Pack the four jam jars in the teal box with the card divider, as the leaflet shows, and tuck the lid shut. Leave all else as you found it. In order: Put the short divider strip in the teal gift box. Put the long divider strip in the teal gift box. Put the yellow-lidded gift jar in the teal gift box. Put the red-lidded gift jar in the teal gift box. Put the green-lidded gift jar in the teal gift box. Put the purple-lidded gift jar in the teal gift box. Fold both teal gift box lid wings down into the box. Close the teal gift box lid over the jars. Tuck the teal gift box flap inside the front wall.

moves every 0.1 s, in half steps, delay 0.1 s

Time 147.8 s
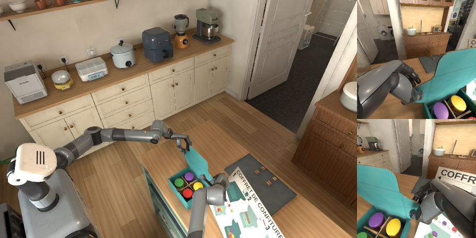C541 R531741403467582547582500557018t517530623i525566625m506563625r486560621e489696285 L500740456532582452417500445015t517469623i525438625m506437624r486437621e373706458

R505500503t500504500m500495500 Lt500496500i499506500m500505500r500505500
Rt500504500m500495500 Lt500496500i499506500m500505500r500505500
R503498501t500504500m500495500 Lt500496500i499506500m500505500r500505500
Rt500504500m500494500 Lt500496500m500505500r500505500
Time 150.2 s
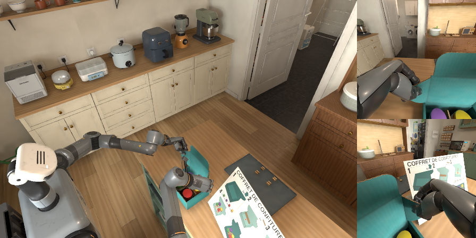C541 R522741403526582551589500454000t517541622i524556622m506555626r486558620e486715302 L497740454548581468444501417000t516462623i524449624m506447623r487448621e369713456

hold
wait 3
R499496498 L499500498
R499494496 L499500496
hold
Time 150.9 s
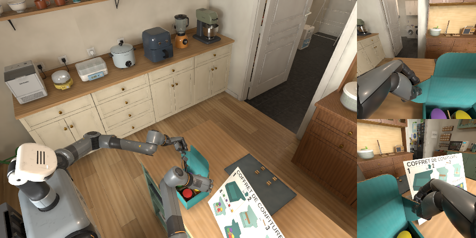C541 R522741403526582551589500454000t517541622i524556622m506555626r486558620e485715302 L497740454548582468444501417000t516462623i524449624m506447623r487448621e369713456

R497494499t504520491i500496499m500485492
hold
hold
hold
R503496497502488499500t502511496i500498499m500491496r500499500e504486480
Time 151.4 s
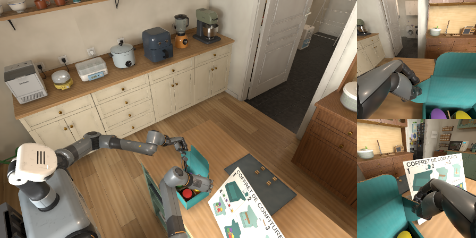C541 R522741403526582551589500454000t517541622i524556622m506555626r486558620e486715302 L497740453548582468444501417000t516462623i524449625m506447623r487448621e369713456

R509496495500474500500t500501500i500499500m500499500r500499500
R510496493501470502500t500499500i500501500m500501500r500501500
R508498493501470502500t500499500i500502500m500502500r500502500
R508498493500470500500t500499499i500502500m500502499r500503500
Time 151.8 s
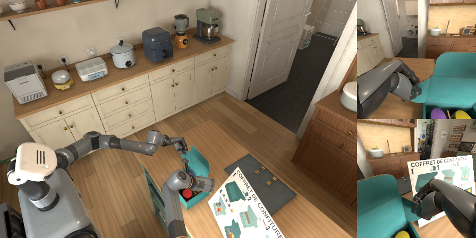C541 R524741403517582555595500470002t516539623i524557622m506557627r486558620e486712293 L497740453548582468444501417000t516462623i524449625m506447623r487448621e369713456

R510498493500470500500t500498499i500503500m500502499r500503500 Li499513494r500507497
R515480481501468502500t500491500i501510501m500511499r499508500
R519458467501466502500t500484501i502517502m500516498r499511500
R520450469497466499500t500485501i501515502m500514498r499511500e502444447
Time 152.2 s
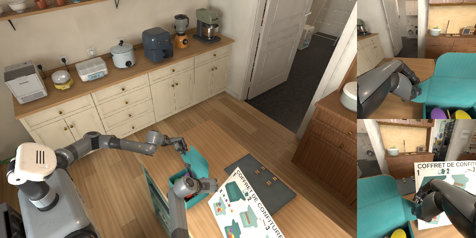C541 R526737400503582557600501494015t516534622i525564623m506565625r486565621e486705283 L497740453548581468444501417000t516462623i524449624m506447623r487448621e369713456

R519452480495468497500i501508501m500506499r499506500e504444465
R518460497487472491500i500501500m500500501
R516468510477476486500i500498500
R514474519474478483500i500497500m500499500
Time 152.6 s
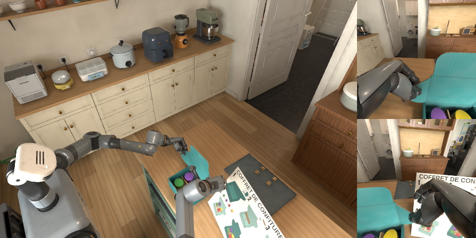C541 R530728397494586551598496517037t516522623i526575624m506574625r485573621e488696281 L497740453548582468444501417000t516462623i524449624m506447623r487448621e369713456

R513474523474480483500i500498500
R513476523474480483500
R513474523474480483500
R513476523474480483500
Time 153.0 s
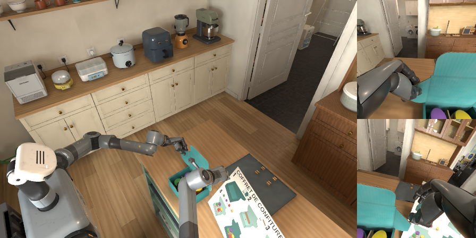C541 R533723401499595532593489534036t516521623i526573624m506573624r485573621e491691290 L497740453548582468444501417000t516462623i524449624m506447623r487448621e369713456

R513476523474480483500
R514478525474480483500
R511480528476480484500
R509484535484486490500
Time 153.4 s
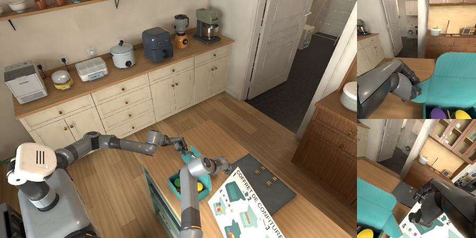C541 R536718406508599514585486550036t516521623i526573624m506573624r485573621e493687300 L497740453548582468444501417000t516462623i524449624m506447623r487448621e369713456

R509488543492494494500
R505494549497498497500
R495498550e499492551
R479498548
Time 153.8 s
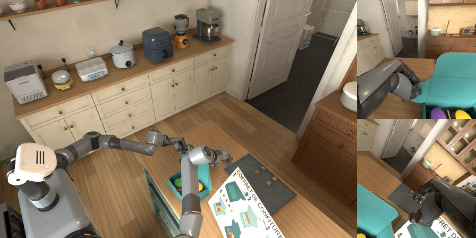C541 R537717415511599508582487556036t516521623i526573624m506573624r485573621e493685311 L497740453548582468444501417000t516462623i524449624m506447623r487448621e369713456

R469498543 Li499512495m500504498r501508496
R465498528503500497500
R465498509505500494500
R464500490505500490500
